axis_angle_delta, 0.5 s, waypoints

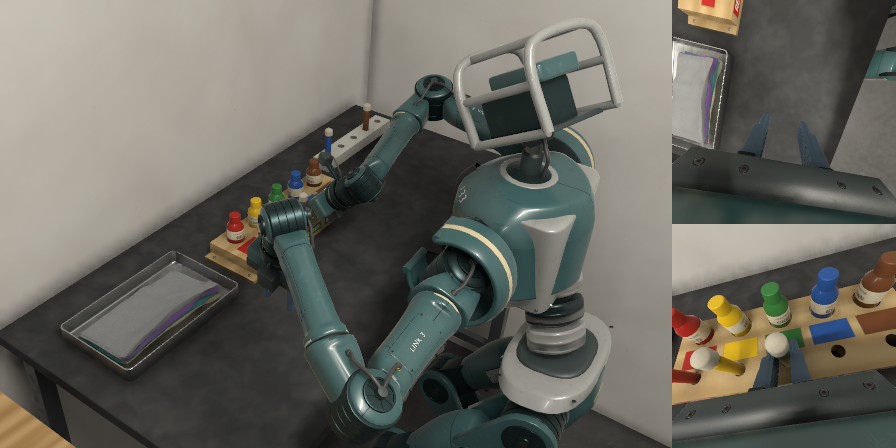R 518 -5 58, 76 -3 -65, -4 -100 0, 15. L 307 361 171, 18 -20 -96, -98 1 -18, 38. Base. Camera -274 1147 1031, 42 -69 -58, -84 -54 4

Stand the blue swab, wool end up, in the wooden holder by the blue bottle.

right rotation: 0.05 0.98 0.22 0.1; gripper: 3.6
left position: 0.0 0.0 0.0
base: 0.0 0.0 0.0
